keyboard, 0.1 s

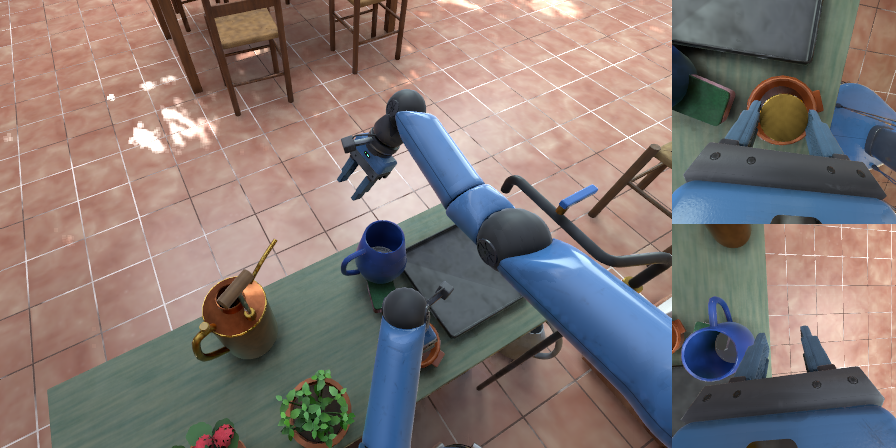R 24 663 561, -46 89 -9, -56 -21 80, 46. L 168 818 268, 27 95 14, 44 0 -90, 62. Camera 902, -1 82 57, 100 2 0

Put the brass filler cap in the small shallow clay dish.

R> f7 L> f6 x12
